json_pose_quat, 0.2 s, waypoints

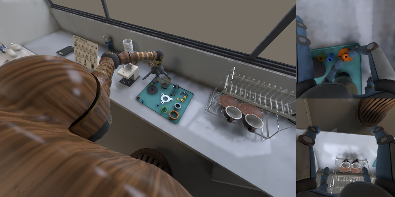R 365 -470 1303, 0 0 -100, 61 79 0, 195, tips 0 -110 179, 109 0 179, 0 109 179, -109 0 179. L 779 411 897, 0 0 -100, 81 58 0, 29, tips 0 24 163, 144 0 160, 0 -24 163, -144 0 159. Base. Camera 95 41 1653, 47 33 -82, 57 -82 0
{"right": {"position": [0.365, -0.470, 1.303], "rotation": [0.001, -0.321, -0.947, 0.000], "gripper": 0.195, "thumb": [0.000, -0.110, 0.179], "index": [0.109, 0.000, 0.179], "middle": [0.000, 0.109, 0.179], "ring": [-0.109, 0.000, 0.179]}, "left": {"position": [0.779, 0.411, 0.897], "rotation": [0.000, 0.456, 0.890, -0.001], "gripper": 0.029, "thumb": [0.000, 0.024, 0.163], "index": [0.144, 0.000, 0.160], "middle": [0.000, -0.024, 0.163], "ring": [-0.144, 0.000, 0.159]}, "base": [0.000, 0.000, 0.000]}

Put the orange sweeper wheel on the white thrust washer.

{"right": {"position": [0.365, -0.470, 1.302]}, "left": {"position": [0.779, 0.410, 0.894], "rotation": [0.001, 0.456, 0.890, 0.000], "index": [0.146, 0.000, 0.157], "middle": [0.000, -0.024, 0.162], "ring": [-0.147, 0.000, 0.157]}}
